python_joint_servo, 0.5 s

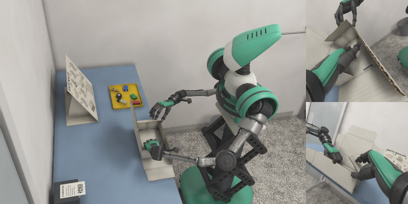R joints -20 16 -2 129 57 -30 -26, 425 -109 941, 50 51 -70, 72 19 66, 44, tips 16 28 126, 20 83 128, 4 90 126, -13 97 122, -28 98 106. L joints 42 27 -42 73 90 -74 -73, 494 67 845, -2 -22 -97, 4 97 -23, 0, tips 64 -96 79, 23 -80 105, 4 -85 111, -14 -78 106, -31 -69 91. Torso joints 302. Base. Camera 815 1210 2150, -20 -76 -62, -97 23 3
right.servo_j([-0.358, 0.286, -0.033, 2.260, 0.994, -0.525, -0.449])
right.gripper.move(0.044)
right.move_thumb(0.016, 0.028, 0.126)
right.move_index(0.020, 0.083, 0.128)
right.move_middle(0.004, 0.090, 0.126)
right.move_ring(-0.013, 0.097, 0.122)
right.move_little(-0.028, 0.098, 0.106)
left.servo_j([0.741, 0.468, -0.725, 1.271, 1.575, -1.287, -1.280])
left.gripper.move(0.000)
left.move_thumb(0.064, -0.096, 0.079)
left.move_index(0.023, -0.080, 0.105)
left.move_middle(0.004, -0.085, 0.111)
left.move_ring(-0.014, -0.078, 0.106)
left.move_little(-0.031, -0.069, 0.091)
torso.move(0.302)
base.move(0.000, 0.000, 0.000)

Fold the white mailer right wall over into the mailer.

right.servo_j([-0.111, 0.256, -0.134, 2.287, 0.507, -1.046, -0.171])
right.gripper.move(0.020)
right.move_thumb(0.016, 0.030, 0.122)
right.move_index(0.021, 0.068, 0.124)
right.move_middle(0.004, 0.072, 0.124)
right.move_ring(-0.013, 0.078, 0.122)
right.move_little(-0.028, 0.080, 0.110)
left.servo_j([0.747, 0.457, -0.737, 1.244, 1.565, -1.291, -1.279])
left.move_thumb(0.064, -0.095, 0.079)
left.move_middle(0.005, -0.085, 0.115)
left.move_ring(-0.014, -0.078, 0.105)
